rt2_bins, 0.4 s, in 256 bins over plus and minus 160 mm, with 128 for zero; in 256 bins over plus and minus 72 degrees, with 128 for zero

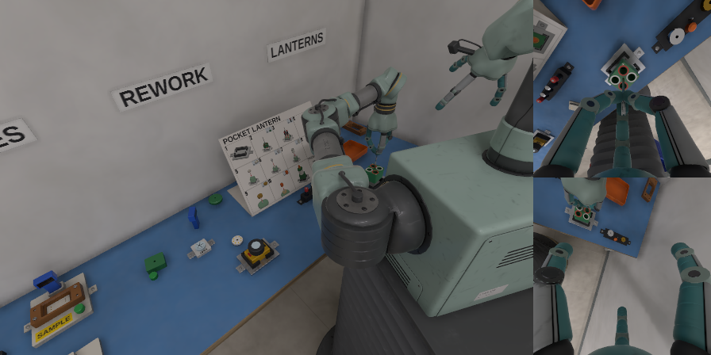R 386 -281 389, 49 -9 -87, 23 -95 23, 142, tips 0 -82 147, 71 41 147, -71 41 147. L 502 -133 162, -1 0 -100, 17 -98 -1, 0, tips 0 9 146, 5 -2 146, -7 -4 146. Base. Camera -198 376 717, 77 -12 -63, -23 -97 -10

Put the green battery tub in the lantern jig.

0 128 128 128 128 128 128 0 128 128 128 128 128 128 128 128 128 128 128 127 128 128 128 239 127 128 128 128 128 128 128 128 128 128 128 128
